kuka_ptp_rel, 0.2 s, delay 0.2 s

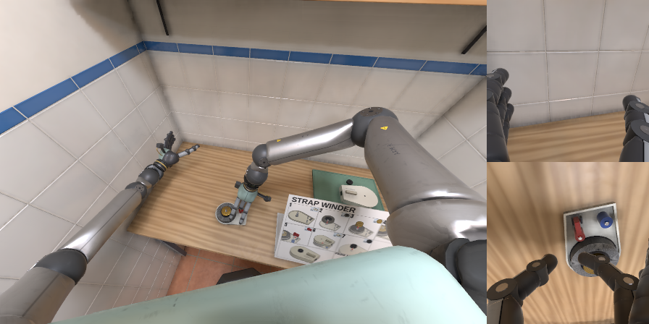R joints 83 30 -115 107 -51 -14 11, 456 -70 81, 7 20 -98, -88 48 3, 23, tips 0 -22 145, 23 92 138, 0 20 147, -23 91 138. L joints 30 33 -45 68 1 22 130, 763 173 204, 82 -58 3, -58 -81 -6, 126, tips 0 76 145, 23 -74 147, 0 -74 147, -23 -74 147. Torso joints 865. Camera 131 -12 767, 62 -12 -77, -18 -98 0

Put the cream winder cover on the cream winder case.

R: PTP_REL {A1 0.27, A2 2.35, A3 1.68, A4 -3.42, A5 -1.72, A6 0.26, A7 6.73}
R: GRIP(24.6)
R: SET_index({index_x 0.0, index_y 2.8, index_z -1.8})
R: SET_ring({ring_x 0.0, ring_y 0.9, ring_z -0.6})
